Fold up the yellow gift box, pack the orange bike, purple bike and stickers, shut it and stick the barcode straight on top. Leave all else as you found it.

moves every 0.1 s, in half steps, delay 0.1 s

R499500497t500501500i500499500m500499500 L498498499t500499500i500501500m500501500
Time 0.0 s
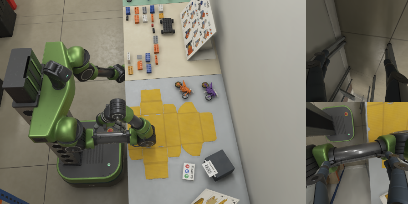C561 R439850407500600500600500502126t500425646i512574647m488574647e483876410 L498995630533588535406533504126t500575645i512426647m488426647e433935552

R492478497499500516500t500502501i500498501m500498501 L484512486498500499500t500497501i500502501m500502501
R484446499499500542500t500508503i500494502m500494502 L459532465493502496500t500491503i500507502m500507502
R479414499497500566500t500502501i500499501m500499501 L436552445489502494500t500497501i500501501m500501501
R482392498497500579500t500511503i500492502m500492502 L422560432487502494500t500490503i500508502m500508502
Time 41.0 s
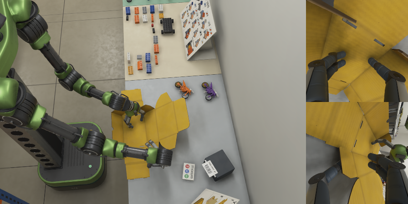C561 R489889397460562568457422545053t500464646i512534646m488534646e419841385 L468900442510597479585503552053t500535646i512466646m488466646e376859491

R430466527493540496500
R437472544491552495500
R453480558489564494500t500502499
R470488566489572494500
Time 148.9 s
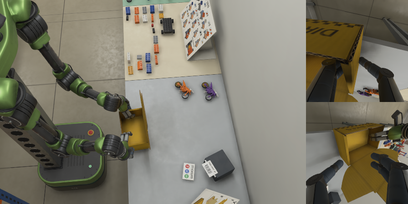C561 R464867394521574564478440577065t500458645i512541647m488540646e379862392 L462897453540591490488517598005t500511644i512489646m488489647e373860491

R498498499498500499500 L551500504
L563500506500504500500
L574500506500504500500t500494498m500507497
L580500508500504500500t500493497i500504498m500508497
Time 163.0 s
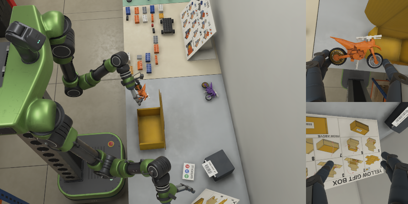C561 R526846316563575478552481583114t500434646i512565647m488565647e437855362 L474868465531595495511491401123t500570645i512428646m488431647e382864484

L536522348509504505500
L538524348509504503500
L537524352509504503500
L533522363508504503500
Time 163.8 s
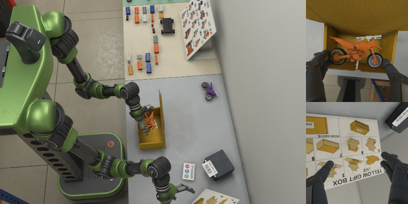C561 R526846316563575479552480583114t500434646i512565647m488565647e437855362 L483874429527596503508501400123t500570645i512428646m488431647e400864479

hold
L500500500
hold
hold
L502526501498500506500
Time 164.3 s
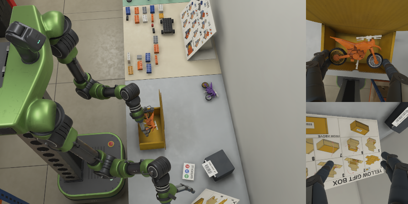C561 R526846316563575479552480583114t500434646i512565647m488565647e437855362 L483874428528596503508500400123t500570645i512428646m488431647e400864479

L506554502499500510500
L509576503499500515500
L511584504499500516500
L512586502499500516500
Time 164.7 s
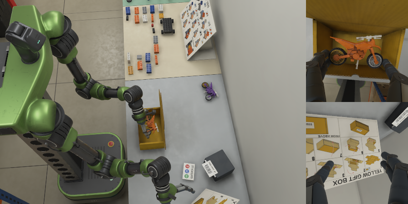C561 R526846316563575479552480583114t500434646i512565647m488565647e437855362 L485884429521598502508500400123t500570645i512428646m488431647e400864479

L510584501499500515500
L506566502499500510500
L501548503
L499534502
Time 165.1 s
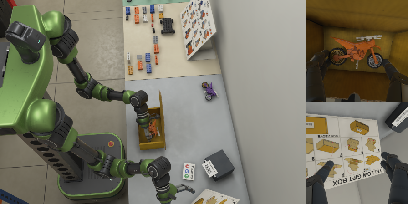C561 R526846316563575479552480583114t500434646i512565647m488565647e437855362 L486895429514599502508500400123t500570645i512428646m488431647e401864479

L497526501t500490503i500509503m500507502
L497516501t500497501i500503501m500502501
L497508501t500501500i500499500m500499500
Lt500502500i500498500m500498500
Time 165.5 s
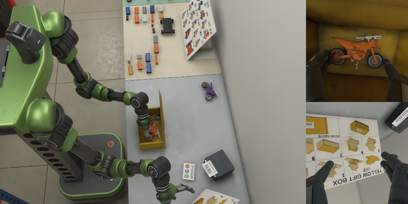C561 R526846316563575479552480583114t500434646i512565647m488565647e437855362 L486899429514599501508500400125t500571645i512427646m488430647e400864480

Lt500503500i500497500m500497500
Lt500504500i500496499m500496500
Lt500504499i500498499m500496499
hold
Li500501500
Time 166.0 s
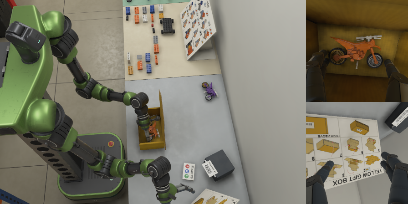C561 R526846316563575479552480583114t500434646i512565647m488565647e437855362 L486899429514599501508500400126t500577644i512424645m488424646e400864480

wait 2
R510462514499496496500 L496468501499500496500
R522426528497494491500 L489436501501500490500
R535398541496492486500 L485412499501500485500
R539388547496490486500 L483404501501500484500
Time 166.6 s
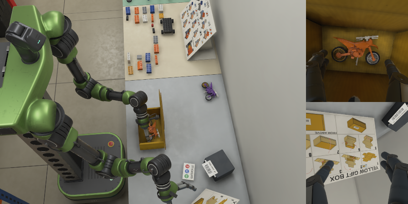C561 R529838319566572479549479585114t500434646i512565647m488565647e441853362 L485892428518598502508500400126t500577644i512424645m488424646e399864480

R544388551495488484500 L483400501501500484500
R547392554495488484500 L482402509501500485500t500503499i500497499m500497499
R554398560496486482500 L483418545500500487500
R558406566498486480500 L482438587499498491500t500505497i500495497m500495497
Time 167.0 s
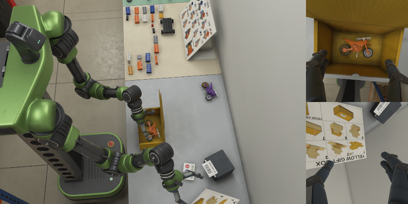C561 R536823326572567482543478588114t500434646i512565647m488565647e449849363 L483878429526597502508500400126t500579644i512423645m488423645e399864480

R566418573499484478500 L481452620t500503498
R566432575497484478500 L482458635499496496500i500498499m500498498
R550454559 L480462641499496496500t500503498i500496498m500496497
L482462642499496496500t500504497i500496497m500495497
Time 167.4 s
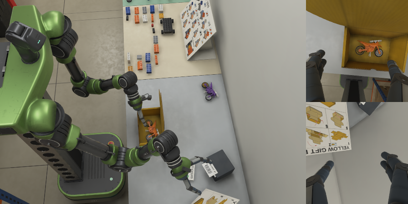C561 R547810337580558487533475591114t500434646i512565647m488565647e457843366 L481870447529596501509499400126t500582641i512419642m488420643e394865483

R510488514 L489464642499496496500t500504497i500496497m500495497
L495464642498494493500t500504498i500497498
L507466642497490489500
R497498501501500498500 L518468641496488486500t500501499m500499499
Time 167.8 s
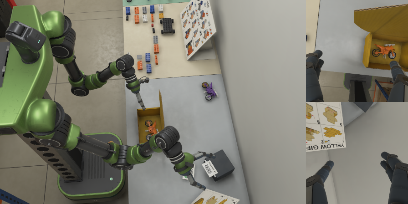C561 R549808340582556488531475592114t500434646i512565647m488565647e459842368 L479864472533594501512496401126t500588638i512414640m488414640e391865484

L532470639495486484500i500499499
L543472637495486484500
L561474628497486484500
L580476615500490487500
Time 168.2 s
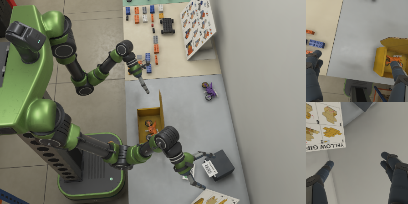C561 R549808340582556488531474592114t500434646i512565647m488565647e459842368 L486859493541591500519492402126t500587638i512414639m488414639e397864487

L599482594502494494500
L616486575504498499500
L628490558505500504500
L637492544506502506500
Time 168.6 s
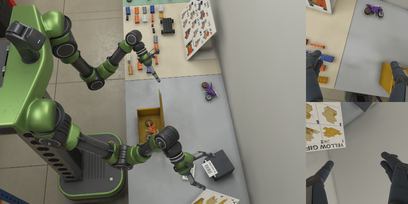C561 R549808340582556488531474592114t500434646i512565647m488565647e459842368 L501857506543590502521492403126t500587638i512414639m488414639e409862493

L639494532506504508500
L643496520506506508500
L642498510504506508500
L643502501504504508500
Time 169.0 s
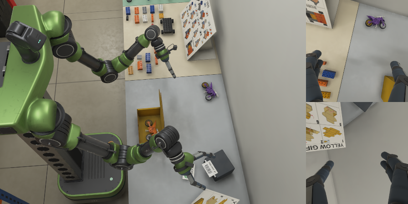C561 R549808341582556488531474592114t500434646i512565647m488565647e459842368 L523857512538592503519496402126t500587638i512414639m488414639e429855500

L644504493504504508500
L643504489
L644504485503504505500
L642506484503504505500
